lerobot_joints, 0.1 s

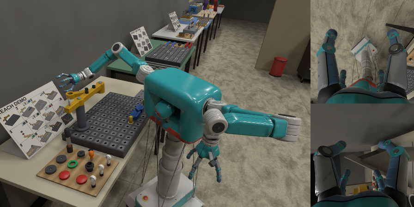R joints 101 114 -147 84 69 43 -102, 430 -711 164, 99 2 -15, -12 69 -71, 92, tips 0 -53 123, 53 0 123, 0 53 123, -52 0 123. L joints 103 107 -82 121 -66 95 36, 331 420 241, 1 0 -100, 100 0 1, 126, tips 0 73 123, 73 0 123, 0 -73 123, -73 0 123. Torso joints 381. Base. Camera 911 726 868, -60 -62 -50, -74 66 7
{"right_j1.pos": 101.4, "right_j2.pos": 114.4, "right_j3.pos": -146.6, "right_j4.pos": 84.4, "right_j5.pos": 69.4, "right_j6.pos": 42.6, "right_j7.pos": -101.8, "right_grip.pos": 73, "right_thumb_x.pos": 0.0, "right_thumb_y.pos": -52.8, "right_thumb_z.pos": 122.7, "right_index_x.pos": 52.8, "right_index_y.pos": 0.0, "right_index_z.pos": 122.8, "right_middle_x.pos": 0.0, "right_middle_y.pos": 52.7, "right_middle_z.pos": 122.8, "right_ring_x.pos": -52.5, "right_ring_y.pos": 0.0, "right_ring_z.pos": 122.9, "left_j1.pos": 103.4, "left_j2.pos": 106.9, "left_j3.pos": -81.8, "left_j4.pos": 121.4, "left_j5.pos": -65.9, "left_j6.pos": 95.5, "left_j7.pos": 36.4, "left_grip.pos": 100, "left_thumb_x.pos": 0.0, "left_thumb_y.pos": 72.7, "left_thumb_z.pos": 123.1, "left_index_x.pos": 72.8, "left_index_y.pos": 0.0, "left_index_z.pos": 123.1, "left_middle_x.pos": 0.0, "left_middle_y.pos": -72.8, "left_middle_z.pos": 123.1, "left_ring_x.pos": -72.8, "left_ring_y.pos": 0.0, "left_ring_z.pos": 123.1, "t1.pos": 380.7, "forward.pos": 0.0, "left.pos": 0.0, "turn_left.pos": 0.0}

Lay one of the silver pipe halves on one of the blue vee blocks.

{"right_j1.pos": 85.7, "right_j2.pos": 103.9, "right_j3.pos": -146.0, "right_j4.pos": 80.6, "right_j5.pos": 87.1, "right_j6.pos": 60.3, "right_j7.pos": -108.6, "right_grip.pos": 73, "right_thumb_x.pos": 0.0, "right_thumb_y.pos": -53.0, "right_thumb_z.pos": 122.7, "right_index_x.pos": 53.1, "right_index_y.pos": 0.0, "right_index_z.pos": 122.8, "right_middle_x.pos": 0.0, "right_middle_y.pos": 53.0, "right_middle_z.pos": 122.8, "right_ring_x.pos": -53.1, "right_ring_y.pos": 0.0, "right_ring_z.pos": 122.9, "left_j1.pos": 103.5, "left_j2.pos": 106.9, "left_j3.pos": -81.7, "left_j4.pos": 121.4, "left_j5.pos": -65.8, "left_j6.pos": 95.6, "left_j7.pos": 36.5, "left_grip.pos": 100, "left_thumb_x.pos": 0.0, "left_thumb_y.pos": 72.7, "left_thumb_z.pos": 123.1, "left_index_x.pos": 72.8, "left_index_y.pos": 0.0, "left_index_z.pos": 123.1, "left_middle_x.pos": 0.0, "left_middle_y.pos": -72.8, "left_middle_z.pos": 123.1, "left_ring_x.pos": -72.8, "left_ring_y.pos": 0.0, "left_ring_z.pos": 123.1, "t1.pos": 379.9, "forward.pos": 0.0, "left.pos": 0.0, "turn_left.pos": 0.0}
